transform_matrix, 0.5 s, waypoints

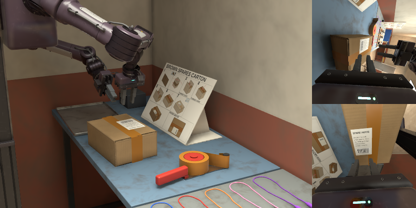R 391 -109 1021, -2 28 -96, -100 -8 0, 30. L 382 26 1000, 7 -88 -47, 4 -47 88, 14. Base. Camera -238 -1616 1511, 43 85 -30, 89 -45 -1
right matrix: 0.080 -0.997 -0.022 0.391 -0.958 -0.083 0.276 -0.109 -0.276 -0.001 -0.961 1.021; gripper: 0.030
left matrix: 0.996 0.043 0.073 0.382 0.084 -0.470 -0.879 0.026 -0.003 0.882 -0.472 1.000; gripper: 0.014
base: 0.000 0.000 0.000

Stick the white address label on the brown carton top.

right matrix: 0.072 -0.997 -0.019 0.380 -0.958 -0.075 0.278 -0.159 -0.279 -0.002 -0.960 1.060; gripper: 0.071
left matrix: 0.997 0.035 0.075 0.378 0.083 -0.468 -0.880 0.058 0.004 0.883 -0.469 1.040; gripper: 0.054
